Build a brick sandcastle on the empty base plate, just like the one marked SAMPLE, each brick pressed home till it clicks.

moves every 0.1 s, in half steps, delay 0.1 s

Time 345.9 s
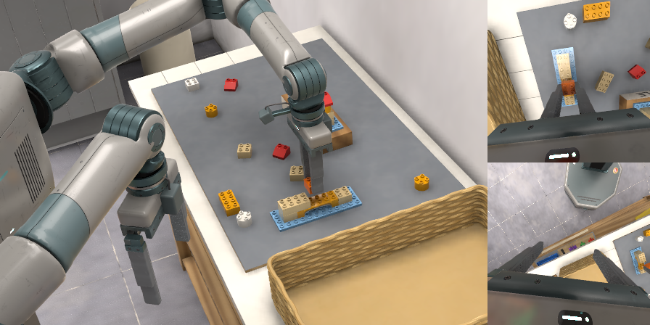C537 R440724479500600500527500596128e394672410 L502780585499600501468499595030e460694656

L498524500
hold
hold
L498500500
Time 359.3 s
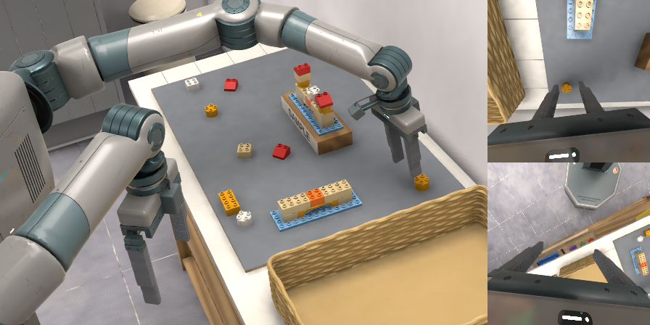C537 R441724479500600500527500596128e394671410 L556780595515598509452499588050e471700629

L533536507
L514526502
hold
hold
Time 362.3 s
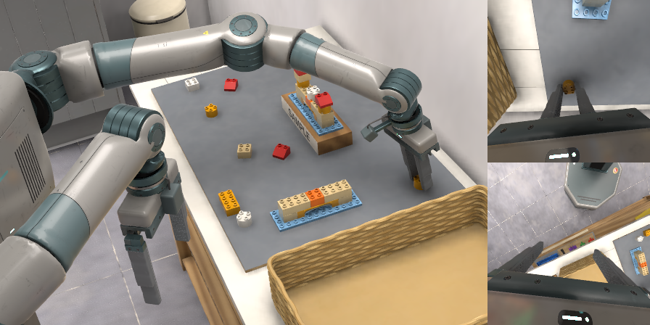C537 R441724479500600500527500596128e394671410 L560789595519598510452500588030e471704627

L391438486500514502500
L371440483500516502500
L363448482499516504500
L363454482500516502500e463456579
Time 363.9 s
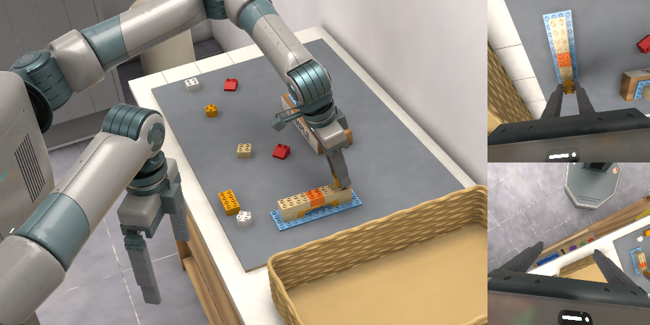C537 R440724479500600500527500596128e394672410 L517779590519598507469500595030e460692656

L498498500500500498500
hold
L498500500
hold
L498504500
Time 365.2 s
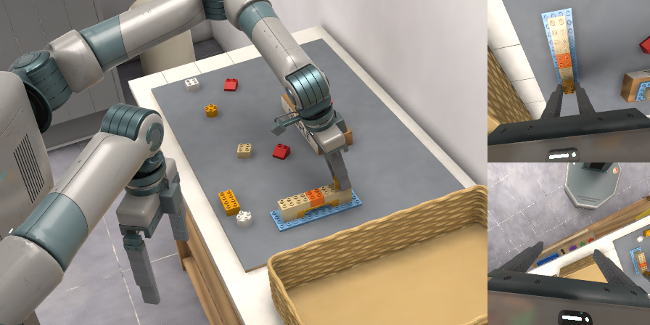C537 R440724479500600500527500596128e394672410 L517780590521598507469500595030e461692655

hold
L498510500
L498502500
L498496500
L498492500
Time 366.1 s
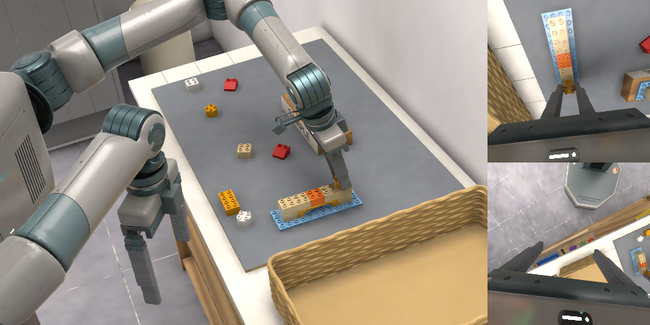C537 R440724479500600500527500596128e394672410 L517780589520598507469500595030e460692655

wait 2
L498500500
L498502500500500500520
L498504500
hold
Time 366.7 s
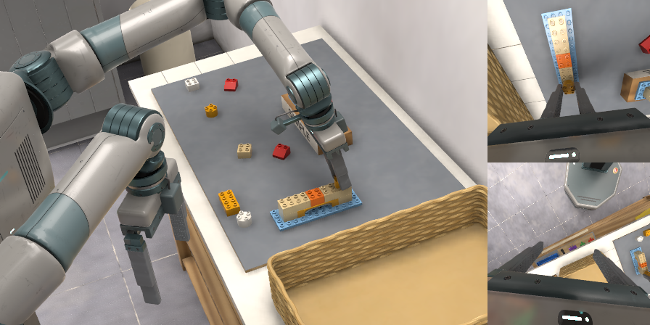C537 R440724479500600500527500596128e394672410 L517780590520598507469500595050e460692655

hold
hold
hold
L498474502
L493450505
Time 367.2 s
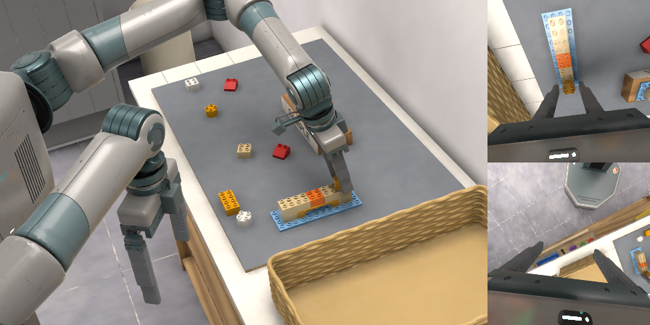C537 R440724479500600500527500596128e394672410 L517781590520598507469500595050e460692655

L480428525500496502500
L460424548499492504500e466466547
L437440579499488506500e449476575
L419462600497484506500e434490595
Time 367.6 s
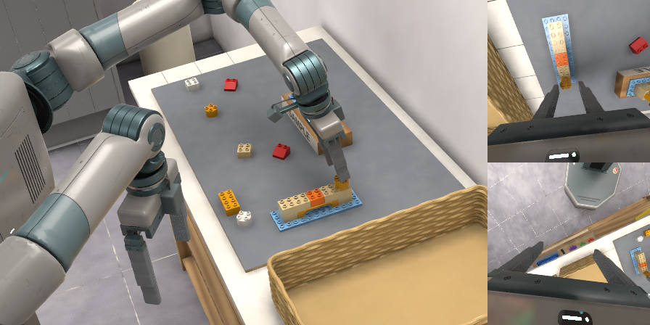C537 R440724479500600500527500596128e394672410 L514771594519598507467500594050e456687662

L409484615497484508500e422510609
L404500620497484508500e413522612
L403510622497484508500e408528607
L401516622499484508500e402536604
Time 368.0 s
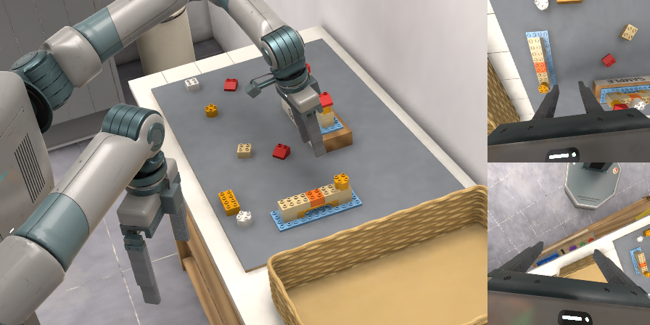C537 R440724479500600500527500596128e394672410 L500768611515599506459500591050e442689680

L402520620499482508500
L402520620497482508500
L404520620497484508500
L404520620497484508500
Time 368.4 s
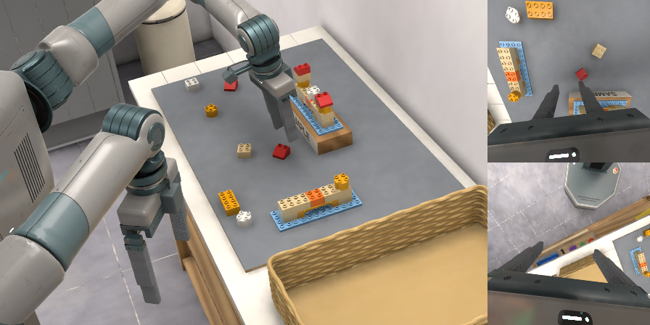C537 R440724479500600500527500596128e394672410 L485771630511599506451500587050e424697696

L404520618497484508500
L402522618497484508500
L402522618497484508500
L402522620497484508500e357576544
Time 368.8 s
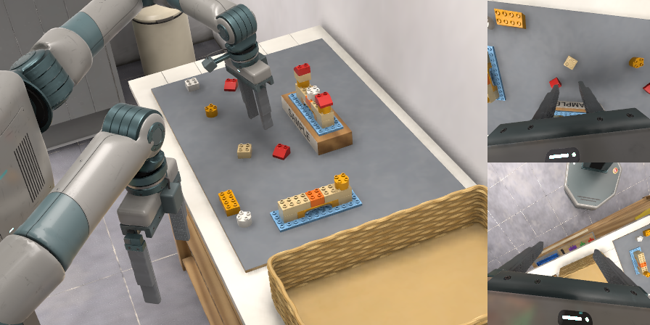C537 R440724479500600500527500596128e394672410 L471775649507600504443500582050e403708707

L404522620497484508500
L404522618497484508500
L405524614497484506500
L409524611497484506500
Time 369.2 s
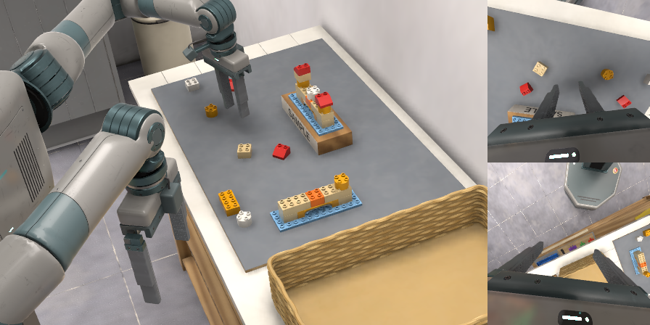C537 R440724479500600500527500596128e394672410 L456778668503600502437500577050e380720712

L419524600497486506500e389548500
L429526586497488506500e410540496
L448526560e438530494
L465524539
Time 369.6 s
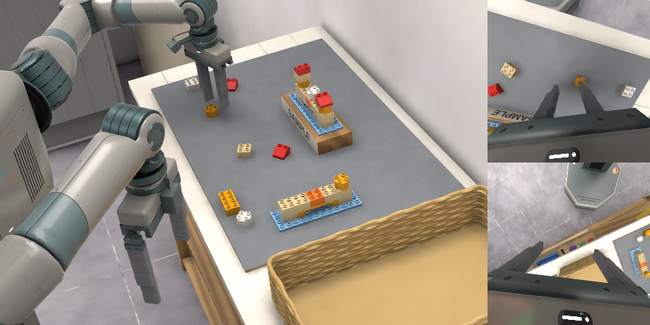C537 R440724479500600500527500596128e394672410 L444783684501600500431500572050e363727712

L480516521502498500500
L491508509
hold
hold
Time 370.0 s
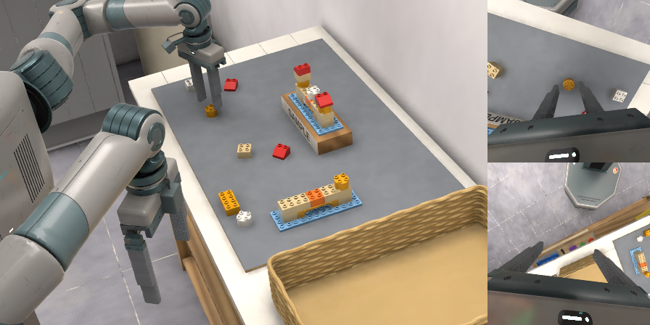C537 R441724479500600500527500596128e394672410 L441785687500600500430500571050e360728712

hold
L498508498500498500500
L498516498
L498526498
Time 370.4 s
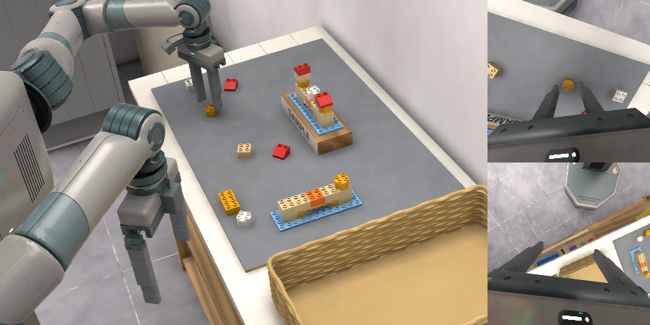C537 R440724479500600500527500596128e394672410 L441787687500600500429500571050e360728712

L498530498
L498528500
L498522500
hold
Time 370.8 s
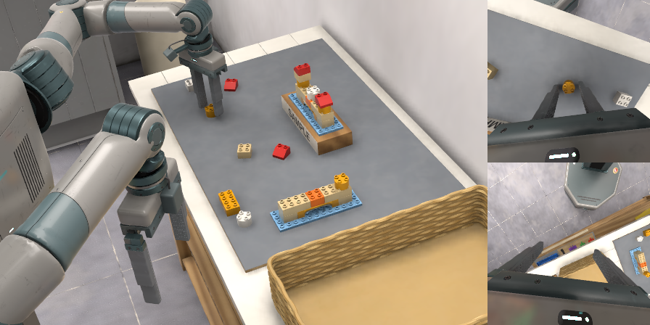C537 R441724479500600500527500596128e394672410 L441791687500600500429500571050e360728712

hold
hold
L498498498500500500460
L498498500500500500460
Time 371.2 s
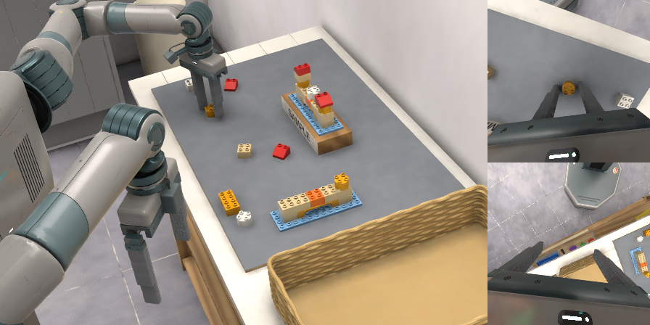C537 R440724479500600500527500596128e394672410 L441792687500600500429500571033e360728712

L498498500500500500467
hold
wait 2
L501480494e508504499
L505464485500502500500e516502501
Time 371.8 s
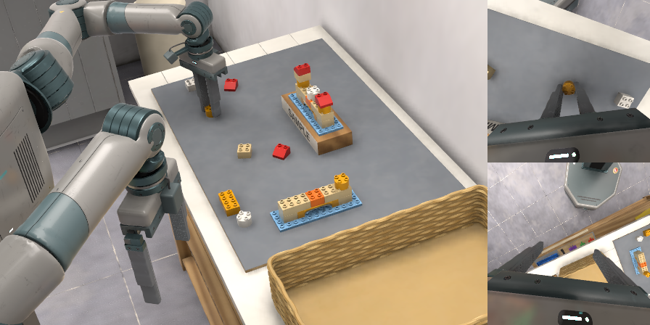C537 R440724479500600500527500596128e394672410 L441792687500600500429500571030e360728712

L518454454500506500500
L531454422500510500500
L544460392500514500500
L551466372500514500500
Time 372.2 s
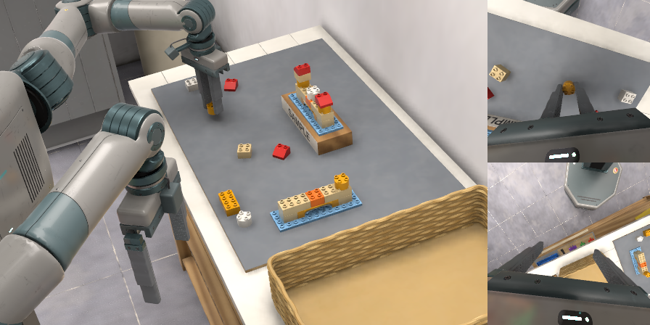C537 R440724479500600500527500596128e394672410 L445785678500600501432500574030e368725712

L553470363500516500500e628446496
L555474359498516500500
L555474359498518500500
L555476359498516500500
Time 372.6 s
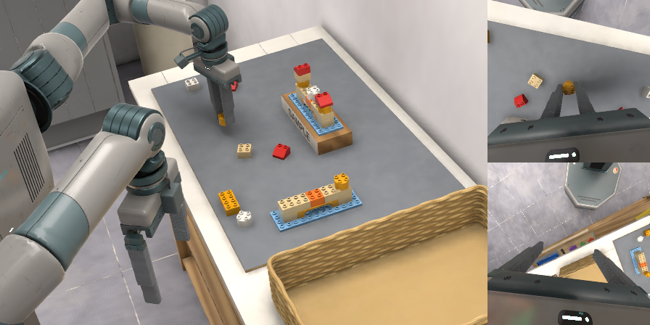C537 R441724479500600500527500596128e394672410 L454781657500600501439499579030e389715711

L555478359498518500500
L555478357498516500500
L555480357498518500500
L555478357498516500500
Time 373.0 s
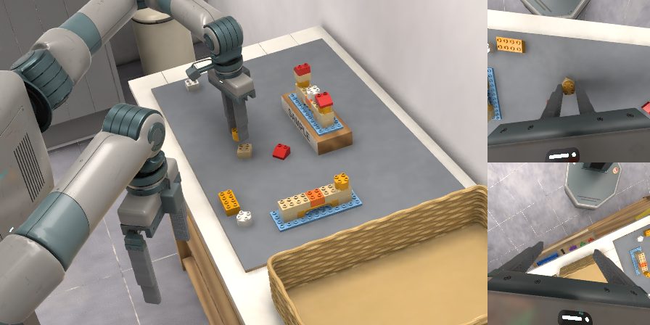C537 R441724479500600500527500596128e394672410 L463778635500600501446499584030e413703703

L555478359498518500500e641430405
L555478359498516500500e635432394
L557478359498516498500
L557480359498516498500
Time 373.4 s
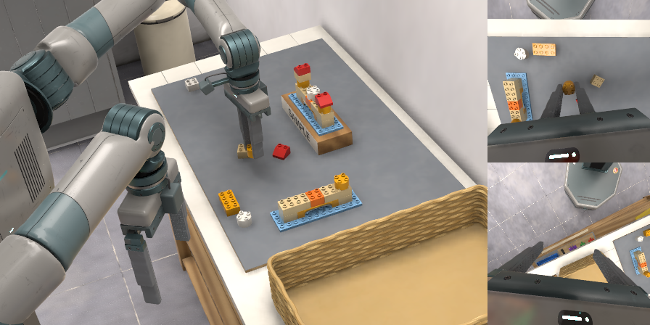C537 R441724479500600500527500596128e394672410 L472775613499600501454499589030e435692687

L555484361498516498500
L552490367498516500500
L546496378498516500500
L542504391498514500500e569486400
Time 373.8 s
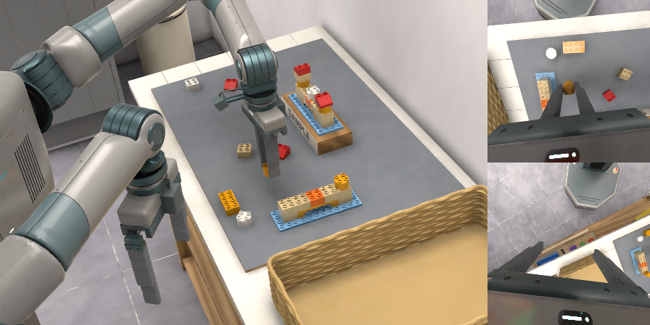C537 R441724479500600500527500596128e394672410 L481773592499600501462499593030e451687669

L532514412
L525522433500508498500
L515526458
L508526477
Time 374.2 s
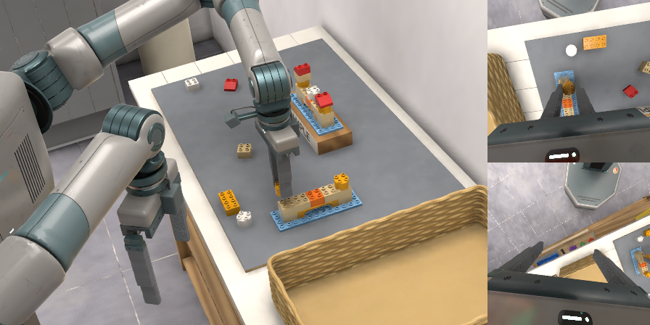C537 R440724479500600500527500596128e394672410 L486776580500600501467499594030e458686657

L504518490
hold
hold
L498500500
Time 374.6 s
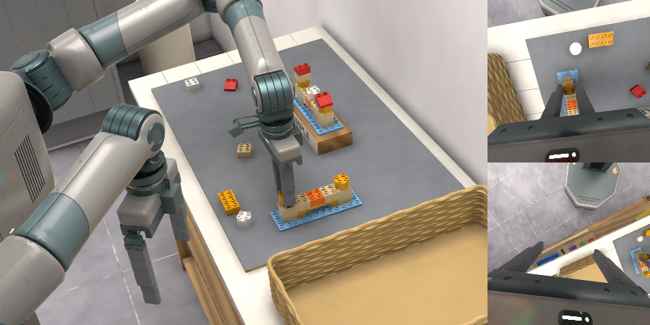C537 R440724479500600500527500596128e394672410 L486779579500600501467499595030e459688656

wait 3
L498500502498498500500
L498502502
hold
L498504500
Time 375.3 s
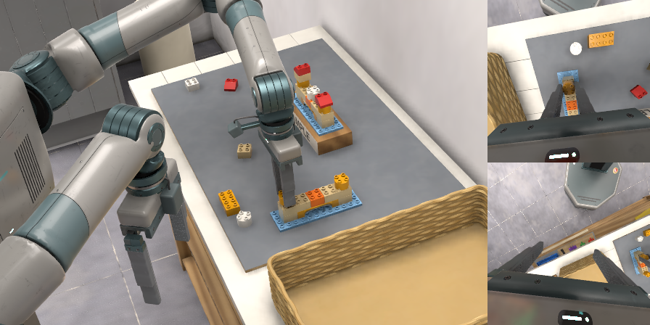C537 R440724479500600500527500596128e394672410 L486779579500600500467500594030e459688657

L498504500
L498508500
L498512500
L496520499
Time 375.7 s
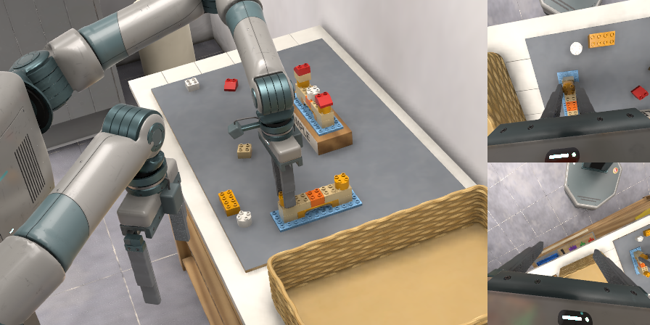C537 R440724479500600500527500596128e394672410 L486780579500600500467500594030e459689656

L496524499
L498524500
hold
hold
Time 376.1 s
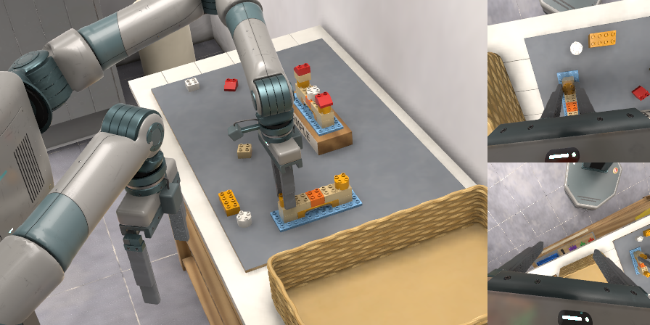C537 R440724479500600500527500596128e394672410 L486781579500600500467500594030e460689656

hold
L496512501
L496504501
L496498501
L496494499
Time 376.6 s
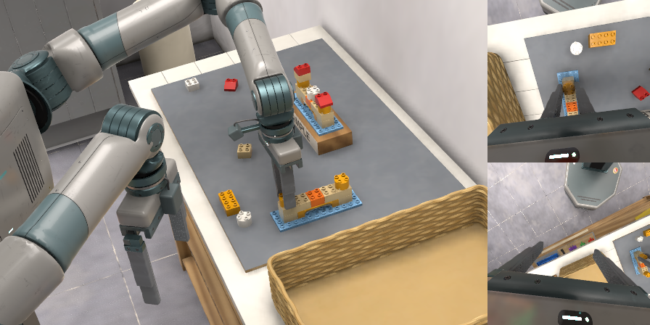C537 R440724479500600500527500596128e394672410 L486781579500600500467500594030e459689656

L496492499
hold
hold
hold
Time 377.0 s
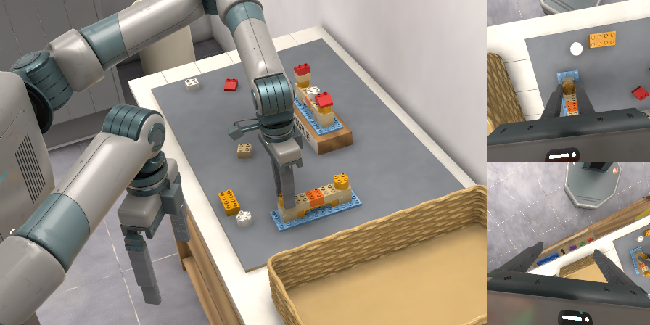C537 R440724479500600500527500596128e394672410 L486781579500600500467500594030e459689657

hold
hold
L500502500
L500504500500500500520
hold
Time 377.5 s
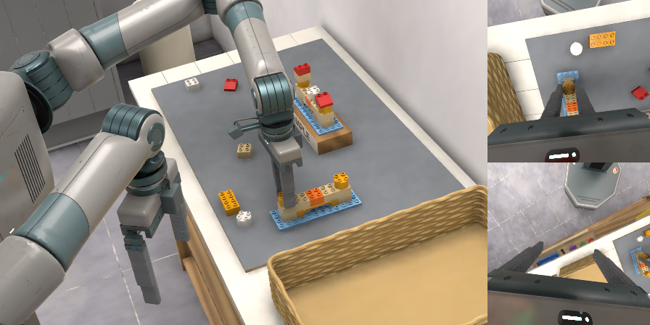C537 R440724479500600500527500596128e394672410 L486781579500600500467500594038e459689656

L498502500
hold
hold
hold
L498478502
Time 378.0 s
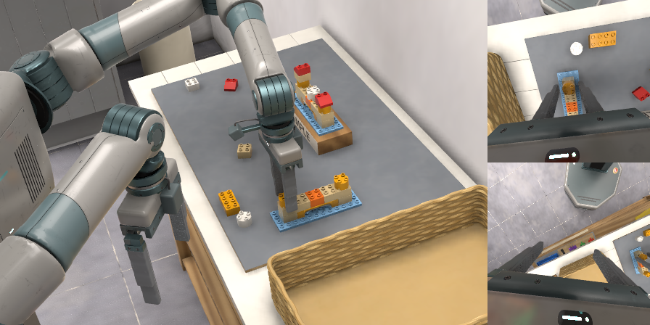C537 R440724479500600500527500596128e394672410 L486781579500600500467500594050e459689656

L496460501500502500500e496478497
L484444501500514500500
L467446501500528500500
L449462500500540500500
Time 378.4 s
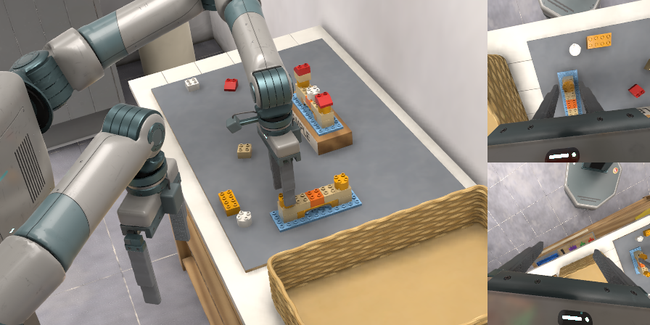C537 R440724479500600500527500596128e394672410 L484775579500600500472500596050e458686658

L435482502502546500500
L427502500502548500500
L425516500500548500500
L427526500500550500500e499510506
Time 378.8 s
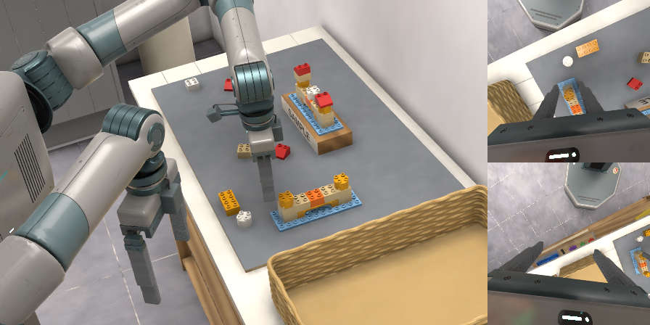C537 R440724479500600500527500596128e394672410 L474773579500600500497500600050e457685660

L431534501500550500500
L439544500500548500500
L449550500500544502500
L465550501500530502500
